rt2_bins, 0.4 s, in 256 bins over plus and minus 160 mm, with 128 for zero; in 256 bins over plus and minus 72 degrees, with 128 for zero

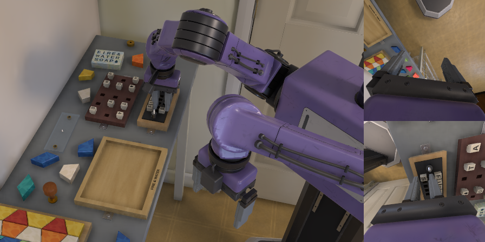R 172 -509 56, 0 0 -100, 57 -82 -1, 25. L 419 -68 279, 0 0 -100, 0 100 0, 94. Camera 821 213 973, -50 -49 -71, -73 68 5

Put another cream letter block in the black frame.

0 138 71 138 128 128 128 186 128 128 128 128 128 128 0
